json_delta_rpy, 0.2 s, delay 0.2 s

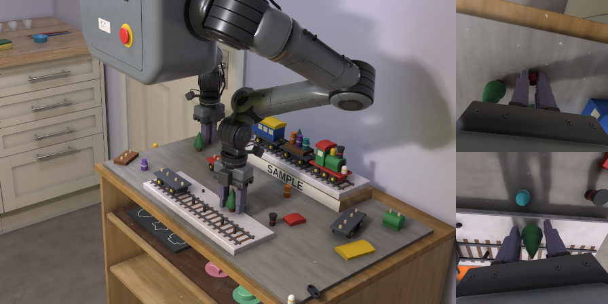R 203 -62 50, 0 0 -100, 26 -97 0, 42. L 432 345 29, 0 0 -100, 100 0 0, 16. Base. Camera -706 -1137 871, 58 70 -43, 78 -62 4

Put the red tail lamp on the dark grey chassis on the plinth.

{"right": {"position": {"x": -0.2, "y": -0.1, "z": 13.5}}, "left": {"position": {"x": -0.2, "y": -0.1, "z": 13.3}, "grip": 0.12}}
